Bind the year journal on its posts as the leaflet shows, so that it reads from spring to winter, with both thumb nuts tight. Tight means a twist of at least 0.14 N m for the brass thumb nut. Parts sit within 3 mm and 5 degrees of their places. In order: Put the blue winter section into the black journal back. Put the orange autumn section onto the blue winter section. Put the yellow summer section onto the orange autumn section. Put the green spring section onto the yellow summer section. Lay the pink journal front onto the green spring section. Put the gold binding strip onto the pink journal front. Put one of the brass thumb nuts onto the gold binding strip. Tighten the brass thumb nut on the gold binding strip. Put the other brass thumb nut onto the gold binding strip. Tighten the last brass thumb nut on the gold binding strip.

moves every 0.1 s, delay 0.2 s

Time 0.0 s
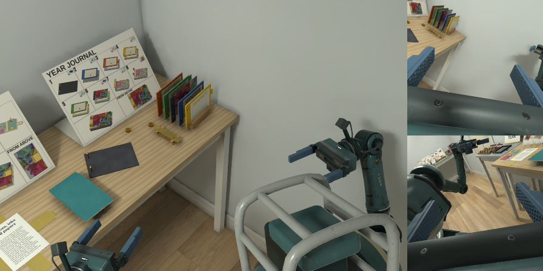C543 R564701433410507456459522588110e631760419 L452701390540507591589473463110e439765308

hold
R497501500499499500500 L502497499500501500500
R493502500498499500495 L506491496499503499494
R486504500496498500500 L512483492497506498500
R479506500493496501490 L519474488495508496489
R471508500490495501500 L525466485492509494500
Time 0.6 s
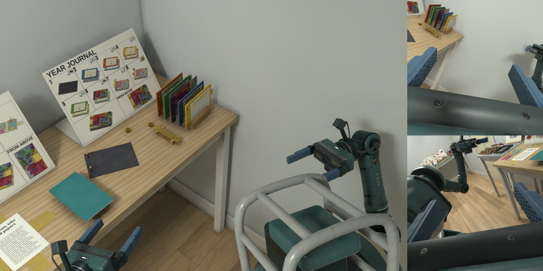C543 R561702433411506455457525587105e630760420 L455698388544508589587471460104e436762309

R466509501489494501489 L529463483489509493487
R464510501488494501500 L528464486486506492500
R463510501488494501489 L525469492484500491486
R463510502488494501500 L519475502484494489500
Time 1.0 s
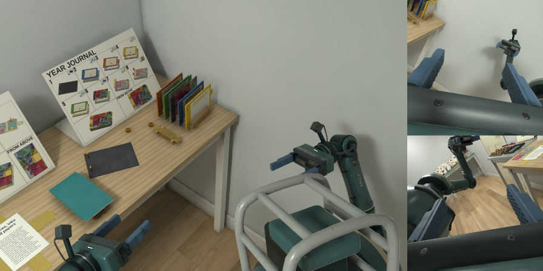C543 R548706432416497446449537578085e623764421 L466684382555517582579456457082e423743309

R462510502488494501488 L512481513486488489486e488449489
R462511502487494501500 L506487525489484489500e492458501
R462511502487494500488 L502491534492481490487e494466518
R463510502488494501500 L501495543496481493500
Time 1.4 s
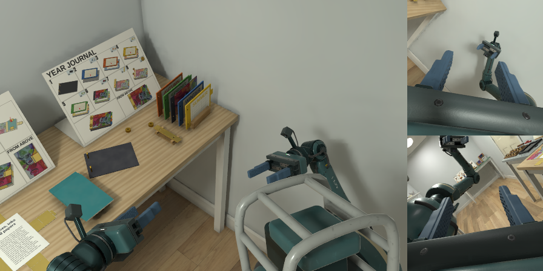C543 R532710432421486440442549565064e612767422 L472675386545527585575437480060e418720305

R463510502488494501489 L501497550499481496486
R462510503488494501500 L501503554501483501500
R463510503488494501489 L501510555503486506486
R463510502488494501500e466505495 L499519553502490512500
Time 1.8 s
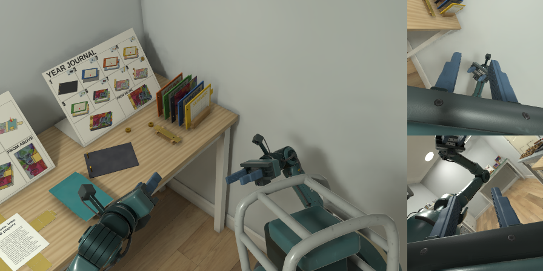C543 R516714433428475436436559549045e599770423 L472674406523528593574432502037e416712322

R463511502488494500494e466504494 L497527549501495517492
R462511503488494500500 L493535544499499521500
R462510503488494501500 L489542538496502522500
R466509502489495501500 L484546530494504522500
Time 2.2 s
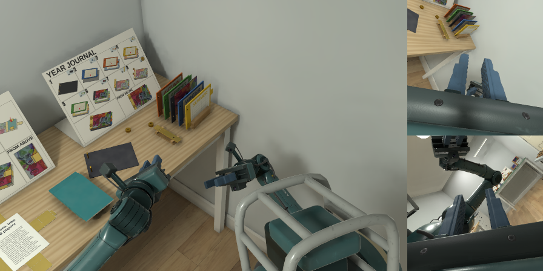C543 R500718433434463434431565532030e585771421 L470684426508530595586449509020e419713335

R472508502490496500500 L480549522492506521500
R480505502493497500500 L474550515491507520500
R487503501496498500500 L470550509490508518500
R494502500498499500500 L468547504490508515500
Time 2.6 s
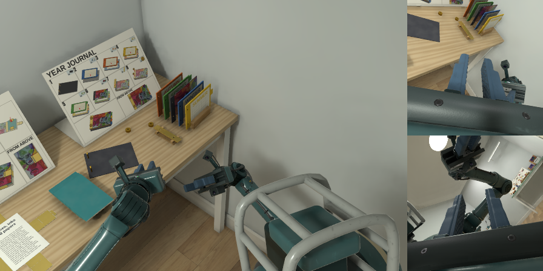C543 R488721434439453436429568517030e574770419 L462704436505543590597478505020e419718335

R498501500 L468543500491508512500e497505481
L473534498493507509500e497502483
L479525497495505506500
L487515497497503504500
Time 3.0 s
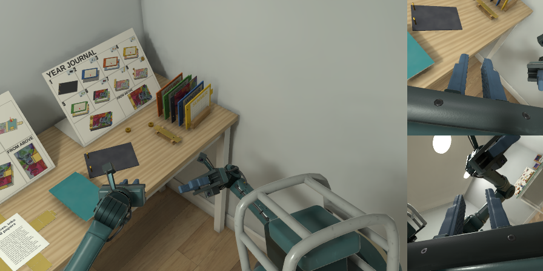C543 R486721434440452436429569515030e572770419 L449722437505555584600497496020e418721327

L494507498498501502500
hold
hold
B501500499
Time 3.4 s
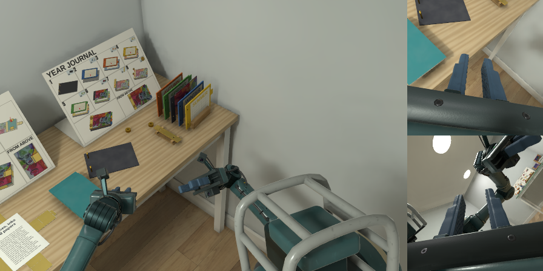C543 R486721434440452436429569516030e573770419 L445726436506557582600500493020e418721325

L500500500 B507503493
B517507482
B529511470
B539514459
B548517449
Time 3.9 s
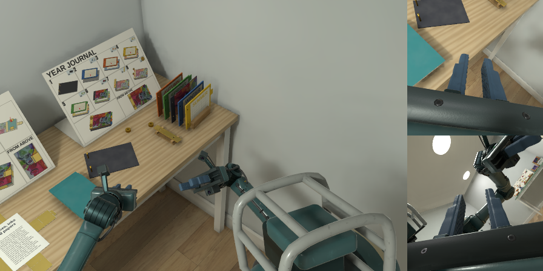C543 R486721439438452438430569518030e571770422 L445725442508557582599500490020e412721336

B556519441
B561521436
B563521434
B563521433
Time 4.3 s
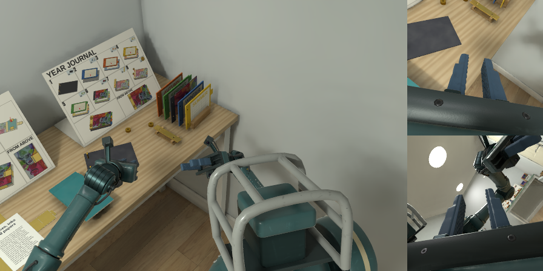C543 R486721462429452448433569529030e568770434 L447726472521557579597500475020e397721374

B561520436
B557519440
B551517446
B542515455
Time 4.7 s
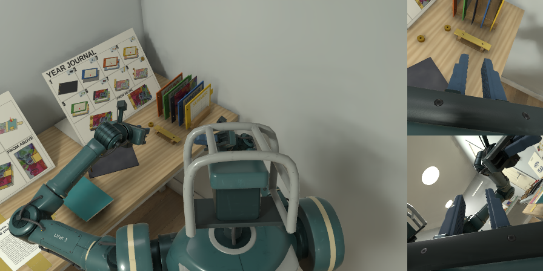C543 R492721491420452463440569541030e567770447 L455726508535557574590500457020e388721421

B532512466
B520508479
B509503490
R500499499
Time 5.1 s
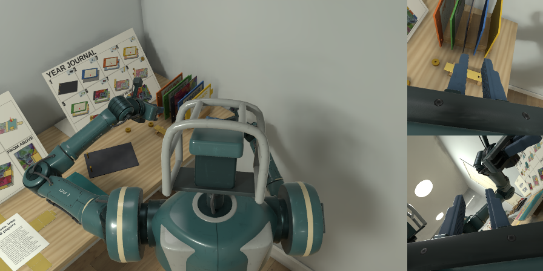C543 R499722510416452473446569548030e567770455 L464726531545558569584500446020e386721448

hold
hold
hold
hold
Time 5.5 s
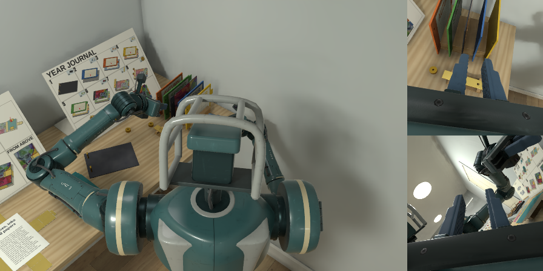C543 R499721510416452473446569548030e568770455 L465726532545557569584500445020e387721448

L504503505
L509506511
L517512519
L522515525
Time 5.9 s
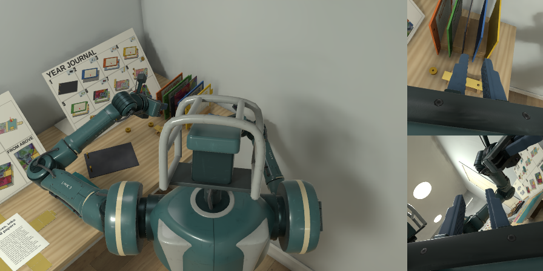C543 R499721510416452474446569548030e568770455 L467727535545557569584500445020e388722451

L525518528
L523519528
L519518524500500500500
L514516520
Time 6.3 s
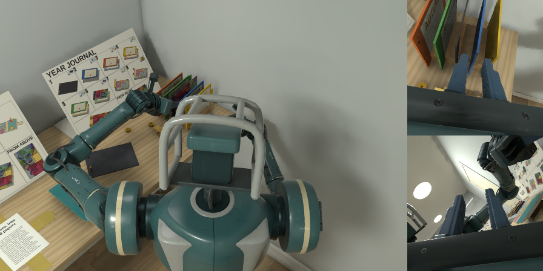C543 R499721510416452474446569548030e567770455 L476734545545558568584500445020e398726460

L509510513
L505506507
L502503503
hold
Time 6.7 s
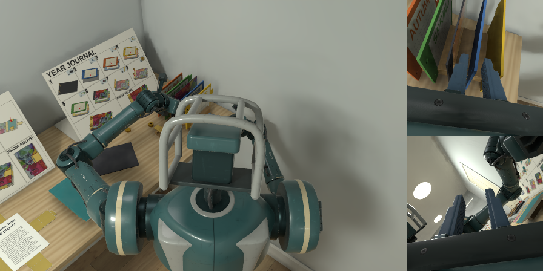C543 R499721510416452474446569548030e567770455 L481739551545557568584500445020e403728464

hold
L500500500500500500480
hold
hold
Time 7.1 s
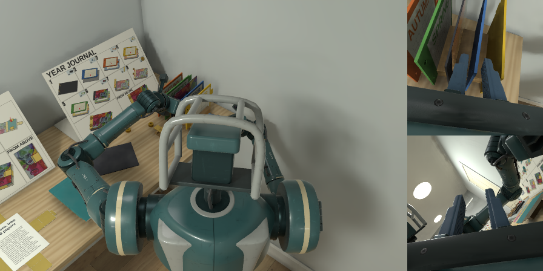C543 R499721510416452474446569548030e568770455 L481739551545557568584500445018e403728464

hold
hold
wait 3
L500494500
L499486499
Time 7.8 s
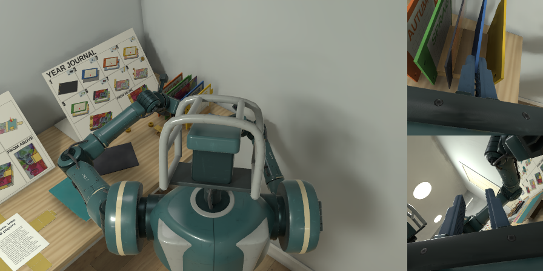C543 R499721510416452474446569548030e568770455 L481739551545557568583500445004e403728464

L498474497
L496464494
L492454489
L490449484
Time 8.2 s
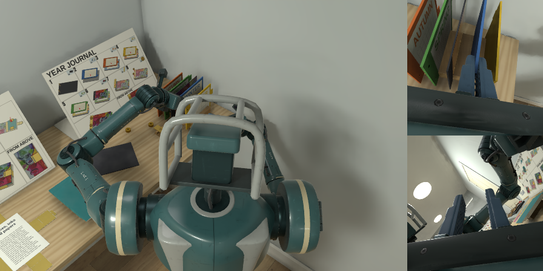C543 R499721510416452474446569548030e567770455 L480729550545558568584500445004e403724464

L488448480499500499500
L486451477497501498500
L483456472491503496500
L479465467485505494500
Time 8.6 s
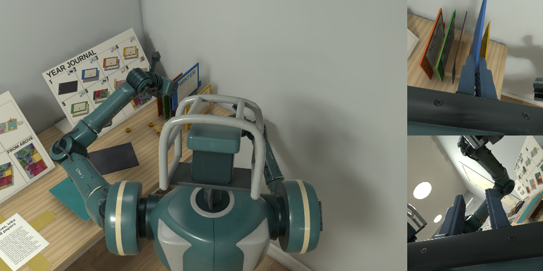C543 R499721510416452474446569548030e567770455 L475708542546558567583498445004e400714463

L474474463480508491500
L471481461477509489500
R500499500 L469484460476509488500
R499496499 L471485460476509487500
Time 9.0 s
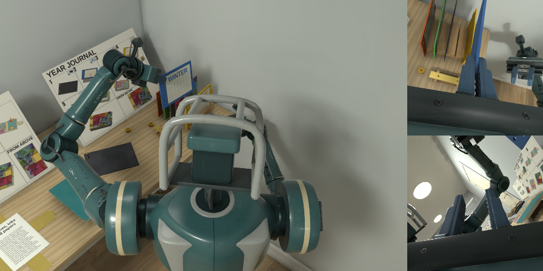C543 R499721510416452474446569548030e567770455 L464697527558568545576474441004e395709459

R496490498 L476482459476509486500e489495488
R492485496 L483480460478508487500e492496491
R488484495 L491481466483506489500
R487486496 L497486475487504492500
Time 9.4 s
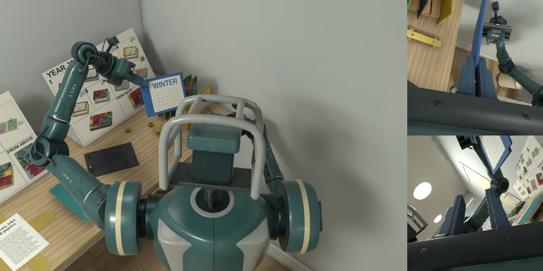C543 R498718509416452474446569548030e567769455 L454689510574565515561442446004e390707454

R490491497 L500493487493503495500
R494495498 L501497495497501498500
hold
hold
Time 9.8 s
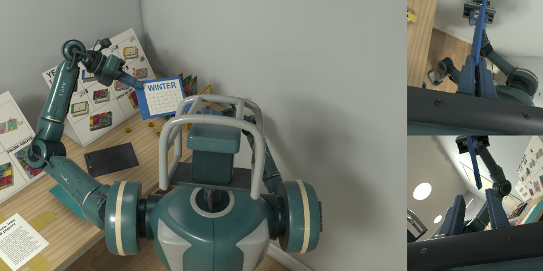C543 R493713507416452474446569549030e565769456 L454685503580560504554432451004e390707453

hold
R496498500
R491496500500500500495
R483492498500499500500
R479489497500499500493
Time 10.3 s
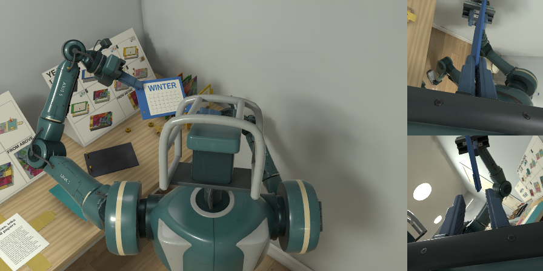C543 R491712507416452473446569548027e564768457 L454685503579561504555432452004e390707453

R479489496
R484491496
R491494497
R496498499
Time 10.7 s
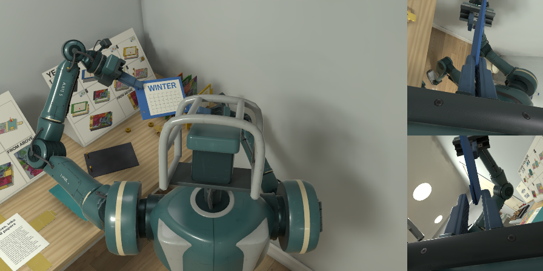C543 R483708506416452473445569548020e560767458 L454685503579561504555432452004e390707453

R499500500
hold
R500500500500500500480
hold
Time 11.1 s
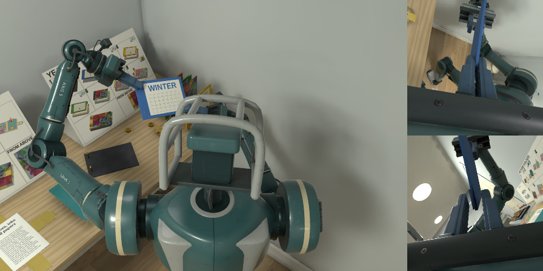C543 R482708505416452473445569548020e559766459 L454685503579561504555432452004e390707453

hold
hold
hold
hold
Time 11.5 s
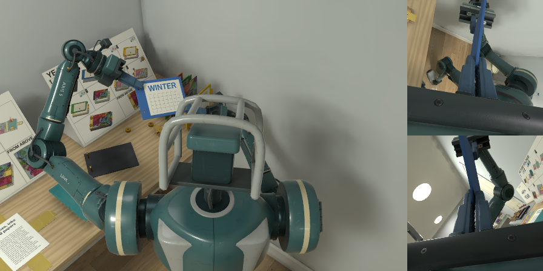C543 R482708505416453473446569548003e559766459 L454685503579561504555431452004e390707453

hold
hold
L500500500500501500516
hold
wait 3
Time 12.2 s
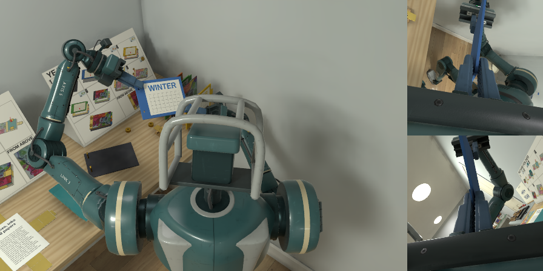C543 R482708505416453473445569548003e559766459 L454685503579561503554431452018e390707454

hold
L497498500
L493495500
R499501500500500499500 L489492502501499500500
R496503500499500498500 L486491506502498500500
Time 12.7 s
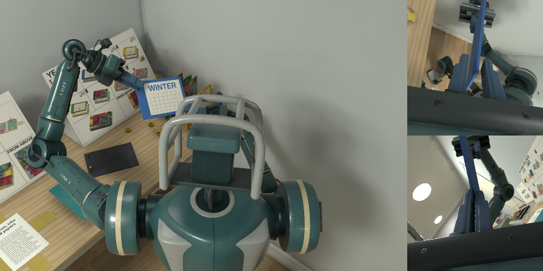C543 R482708505416452473445569548003e559766459 L453685503579561503554431452020e390706454

R489509499496501495500 L488496515504496502500
R480517498493502491500 L496507527506494504500
R470527497489503486500 L503519537509491506500
R462535497486504481500 L507529544512489507500
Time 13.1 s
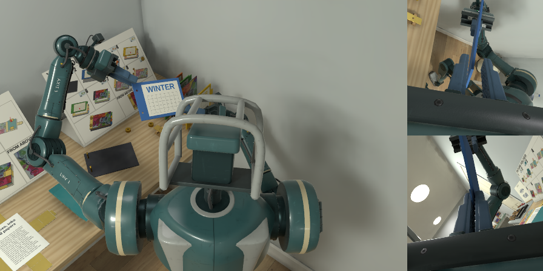C543 R479710505414456475450573546003e560767458 L448682507578562509557434451020e391705454

R456541496484505478500e506501499 L507537546515488509500
R455542496484505477500e503496504 L505543544517488510500
R455542495484505477500 L500547539519489512500
R457542495484505478500 L496549535520491513500
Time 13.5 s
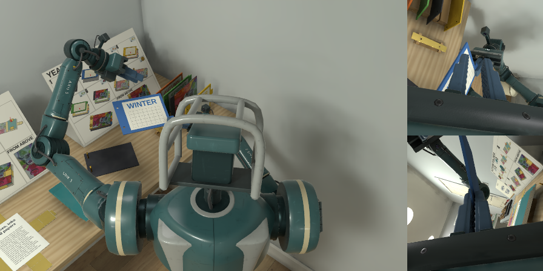C543 R463725503403479488476592532003e562767458 L451695525568566532571450450020e391710455

R462539496485505480500 L495549534521494514500
R468536497488504483500 L496549534521497514500
R479528498492503488500 L499543534518500512500
R489520498495502494500 L505536533514502509500
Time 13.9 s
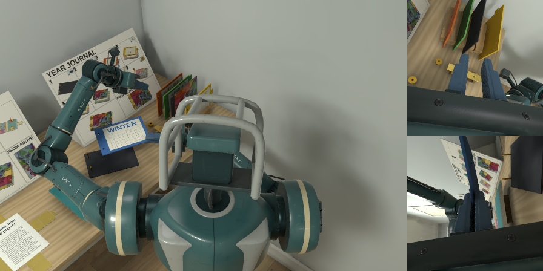C543 R445744501401510497510599511003e561762463 L450717542550563560584483448020e389719452

R495511499 L508529529510502506500
R498506500499500499500 L508520522506501503500
L506512513
L504505506
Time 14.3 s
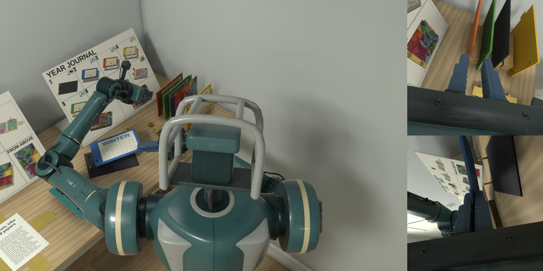C543 R442750501401516499516599506003e559761463 L452729553546558567583499444020e393724455

hold
L500500500
hold
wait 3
L500500499
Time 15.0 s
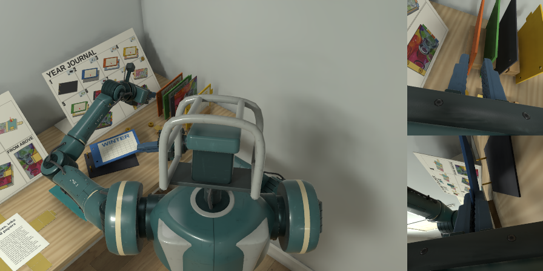C543 R442750501401517499516598506003e559761464 L453731556546557568583500444020e394725456

hold
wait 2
R497500499 L503503505
R493500498501500500500 L507506510
R488500496502500499500 L512511516
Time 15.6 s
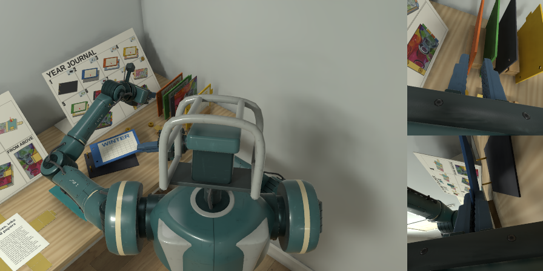C543 R441750501401517499516598506003e559761464 L453731556546557568583500444020e394725457

R486500496503500498500 L513514519500499500500
R488500497 L512514517
R492503498501501499500 L509511513
R496504498 L505507508
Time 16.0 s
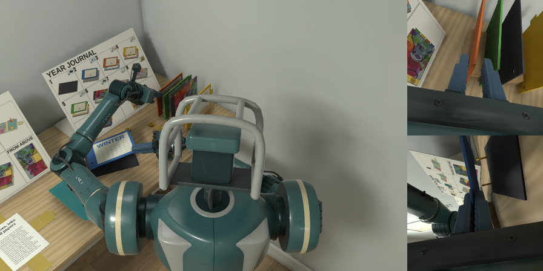C543 R436751499402519499519598509003e555759465 L459737564545557568583499445020e400727462

R498504499 L502503503500500500480
R500506500
R500506500 L500500500
R500506500
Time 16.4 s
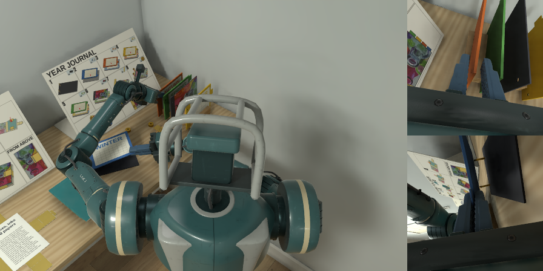C543 R435752499402519500519598509003e555760464 L460738565546557568583499445009e402727463

R500505500
R500504500
hold
R500501500
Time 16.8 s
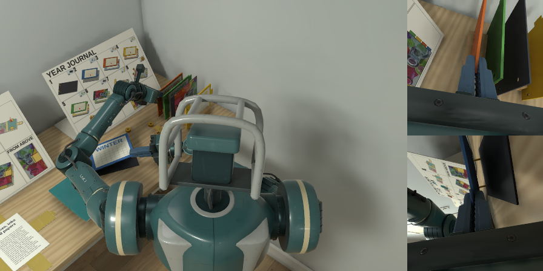C543 R435755499402519500519598509003e555761463 L460738565546557568583499445004e402727463

hold
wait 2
R500500500500500500540 L500495500
R500500500500500501540 L500487500
R500499500500500501540 L498474497
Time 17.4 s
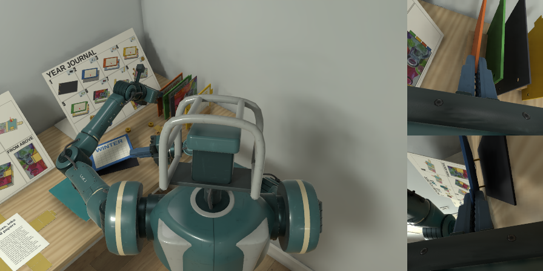C543 R435755499402519500519598509005e555761463 L460738565545557568583499445004e402727463

R500500500500500500540 L496463493
R500499500500500500540 L492454488
L490450484
L488449482
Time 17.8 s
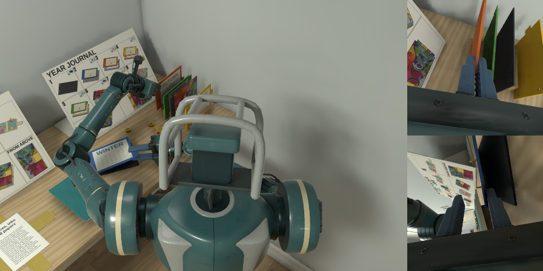C543 R435755499402519500518598509042e554761463 L458724563545558568584499445004e401721463

R501500500 L489453480498501499500
R503500500 L492462478496502497500
R507500499 L496473476494503496500
R513500499e510505497 L498482474491503495500
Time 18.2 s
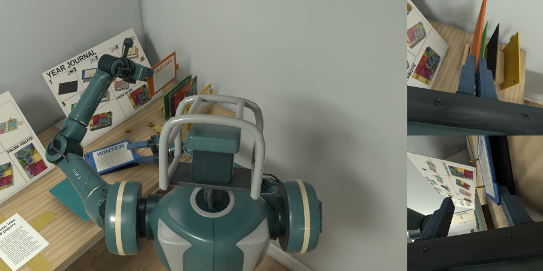C543 R436755499402518500518598509064e555761463 L453703553548559565583495444004e398713462

R518500499 L501487473489504494500
R522500499501500500500 L501491473489505494500
R524497498501499501481 L501492472489505494500
R529490500503499504500 L501491471489504494500
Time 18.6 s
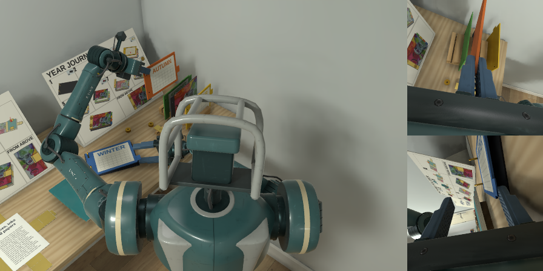C543 R444755499402518500518598510064e561763462 L453698541556564553578480441004e396710460

R534483503505500508468 L501490472488504494500
R540474506508499512500 L501490472488505494500
R543467508510498516500 L500491473489505494500
R546463511513498519500 L500491472489504494500
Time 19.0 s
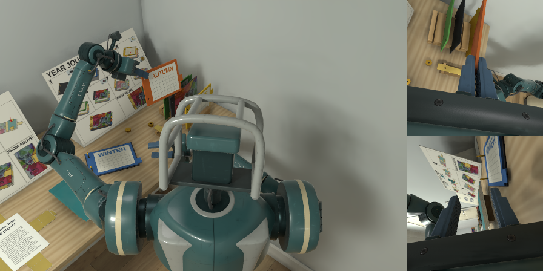C543 R457748500400508500508598516035e571767458 L454695531563566539573466441004e394708458

R547462511514497520500 L501490472489504494500
R548462511515495521500 L501489471488505494500
R548463511515494522500 L501490472488505494500
R548464511516493522500 L500490472488504494500
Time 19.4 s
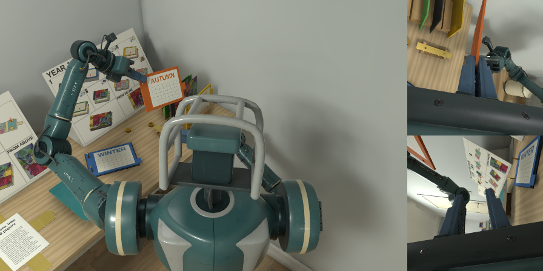C543 R476732504402481494480592534030e574771452 L454691519571566524566450443004e392708456

R545465509515493521500 L500490472489504494500
R533469505513494517500 L500491474490504494500
R518475501509495513500 L501492478491504495500e495499494
R503483499505496507500 L500494485494503497500
